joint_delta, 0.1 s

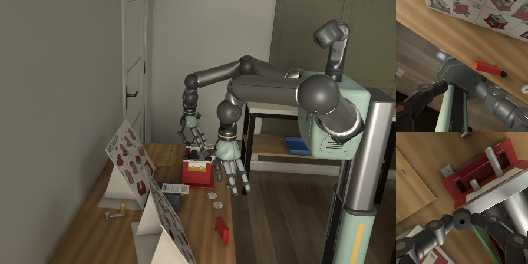R joints 100 49 -116 77 -73 11 -35, 587 -406 148, 0 0 -100, -89 46 0, 18, tips 0 -18 144, 23 88 140, 0 17 146, -23 88 140. L joints 138 53 -130 123 -76 24 -88, 440 297 307, -1 0 -100, 50 -87 0, 34, tips 0 27 145, 23 -103 129, 0 -25 147, -23 -103 129. Torso joints 810. Base. Camera 521 1474 909, 1 -94 -35, -100 -3 6

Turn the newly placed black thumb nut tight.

R481503523495493488382485t500535479i500493504m500450462r500497501 L495501498502504493502499t500499500i500500500m500500500r500500500 T506 B500500500
